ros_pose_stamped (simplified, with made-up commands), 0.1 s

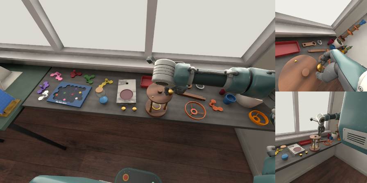R 500 -89 199, 3 3 -100, 64 -77 0, 30, tips 15 24 124, 23 69 125, 6 69 125, -10 40 66, -22 39 59. Base. Camera 127 10 664, 59 11 -80, 18 -98 0
pose: {position: {x: 0.5003, y: -0.0891, z: 0.1991}, orientation: {x: -0.940, y: -0.340, z: -0.018, w: 0.009}}
gripper: {position: 0.0299}
thumb: {thumb_x: 0.0147, thumb_y: 0.0242, thumb_z: 0.1244}
index: {index_x: 0.0232, index_y: 0.0693, index_z: 0.1251}
middle: {middle_x: 0.0058, middle_y: 0.0690, middle_z: 0.1250}
ring: {ring_x: -0.0097, ring_y: 0.0401, ring_z: 0.0657}
little: {little_x: -0.0217, little_y: 0.0389, little_z: 0.0591}
base: {forward: 0.0000, left: 0.0000, turn_left: 0.000}

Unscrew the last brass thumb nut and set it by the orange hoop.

pose: {position: {x: 0.4995, y: -0.0884, z: 0.1985}, orientation: {x: -0.992, y: -0.124, z: -0.013, w: 0.009}}
thumb: {thumb_x: 0.0146, thumb_y: 0.0244, thumb_z: 0.1244}
middle: {middle_x: 0.0058, middle_y: 0.0690, middle_z: 0.1249}
ring: {ring_x: -0.0098, ring_y: 0.0402, ring_z: 0.0655}
little: {little_x: -0.0214, little_y: 0.0389, little_z: 0.0585}
base: {forward: 0.0000, left: 0.0001, turn_left: 0.000}
